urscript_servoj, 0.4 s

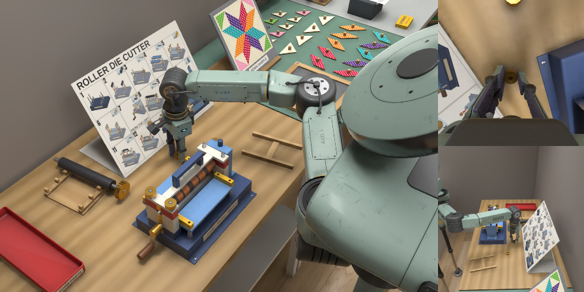R joints 64 102 -95 92 -78 85 -40, 751 -169 22, 0 0 -100, -92 39 0, 26. Torso joints 603. Base. Camera 59 607 1022, 42 -60 -68, -81 -58 1
servoj([1.1111, 1.7790, -1.6572, 1.5977, -1.3666, 1.4767, -0.6974])
rq_move(201)
set_torso([0.603])
set_base([0.000, 0.000, 0.0000])

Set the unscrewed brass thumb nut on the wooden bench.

rq_move(169)
set_base([0.000, 0.000, -0.0001])
